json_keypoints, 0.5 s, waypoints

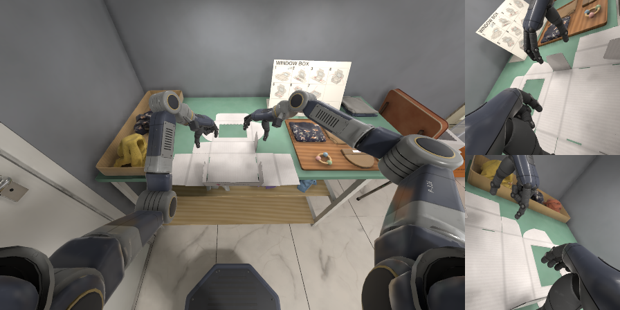R 646 -100 125, 8 12 -99, 57 81 15, 85, tips 15 -3 124, 21 96 125, 4 97 125, -13 98 122, -28 99 105. L 601 105 124, 0 0 -100, -67 74 1, 52, tips 15 0 125, 15 -91 125, 6 -43 74, -10 -41 67, -22 -39 60. Base. Head 0 49. Camera 113 -1 586, 66 0 -75, 0 -100 0
{"right": {"points": [636.4, -114.1, 243.7, 616.2, -141.8, 117.4, 676.3, -57.4, 132.7], "thumb": [15.1, -3.2, 124.1], "index": [21.0, 96.4, 125.3], "middle": [4.1, 96.6, 124.9], "ring": [-12.6, 98.1, 121.8], "little": [-27.8, 98.9, 105.1]}, "left": {"points": [601.2, 104.8, 244.4, 576.6, 131.9, 124.6, 625.0, 78.5, 124.2], "thumb": [14.8, -0.2, 124.7], "index": [15.0, -91.1, 125.3], "middle": [6.0, -43.5, 74.3], "ring": [-10.1, -40.6, 66.8], "little": [-21.5, -39.3, 59.9]}, "base": [0.0, 0.0, 0.000], "head": [0.001, 0.849]}

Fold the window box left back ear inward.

{"right": {"points": [555.6, -40.5, 215.0, 530.1, -74.4, 94.7, 582.2, -4.9, 95.4], "thumb": [15.0, 6.4, 124.6], "index": [21.0, 89.2, 126.0], "middle": [4.1, 87.8, 125.2], "ring": [-12.6, 87.7, 121.8], "little": [-27.7, 89.7, 109.3]}, "left": {"points": [640.9, 135.0, 204.4, 623.7, 154.4, 84.5, 657.8, 116.2, 84.3], "thumb": [15.5, -14.4, 108.0], "index": [15.4, -78.3, 107.0], "middle": [6.0, -43.4, 74.4], "ring": [-9.9, -40.7, 67.3], "little": [-21.0, -38.5, 59.4]}, "base": [0.6, 0.0, 0.000], "head": [-0.005, 0.855]}
